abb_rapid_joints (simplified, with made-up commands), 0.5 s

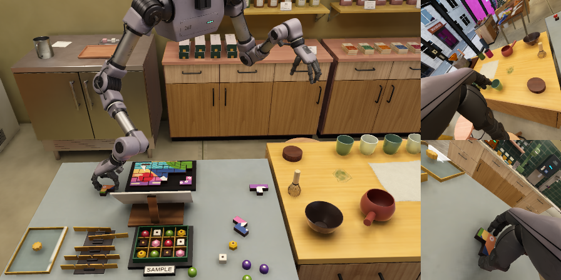R joints -21 33 85 8 -91 138, 174 -583 22, 0 0 -100, -71 -71 0, 55, tips 15 12 125, 24 82 126, 5 82 126, -11 40 66, -27 38 59. L joints -1 22 137 17 -97 16, 419 321 311, 0 0 -100, -100 0 0, 96, tips 15 12 123, 26 -105 124, 5 -106 125, -16 -106 122, -40 -102 103. Torso joints 607. Base. Camera 1216 -929 953, -62 54 -57, 66 75 -1
T_ROB_R: MoveAbsJ [-21.3,33.1,84.6,7.8,-90.8,137.6], v10, fine, tool0;
T_ROB_R: g_MoveTo 55.4;
T_ROB_R: Set_thumb [14.8,11.6,124.7];
T_ROB_R: Set_index [23.7,82.1,125.5];
T_ROB_R: Set_middle [5.0,82.0,125.5];
T_ROB_R: Set_ring [-11.3,39.8,65.7];
T_ROB_R: Set_little [-27.1,37.9,59.3];
T_ROB_L: MoveAbsJ [-0.8,21.6,136.9,16.7,-97.0,15.7], v10, fine, tool0;
T_ROB_L: g_MoveTo 96.0;
T_ROB_L: Set_thumb [15.0,12.0,123.1];
T_ROB_L: Set_index [25.9,-105.4,124.4];
T_ROB_L: Set_middle [5.0,-106.2,125.3];
T_ROB_L: Set_ring [-16.1,-106.3,121.7];
T_ROB_L: Set_little [-39.7,-102.0,103.2];
Set_torso [606.7];
Set_base [0.0,0.0,0.0];

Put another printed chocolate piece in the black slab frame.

T_ROB_R: MoveAbsJ [-21.3,32.9,84.2,7.5,-90.5,137.6], v10, fine, tool0;
T_ROB_R: g_MoveTo 48.2;
T_ROB_R: Set_thumb [14.8,15.6,124.7];
T_ROB_R: Set_index [23.7,77.1,125.5];
T_ROB_R: Set_middle [5.0,77.0,125.5];
T_ROB_R: Set_ring [-11.4,39.7,65.7];
T_ROB_R: Set_little [-27.4,38.0,58.7];
Set_base [0.0,-0.1,0.0];
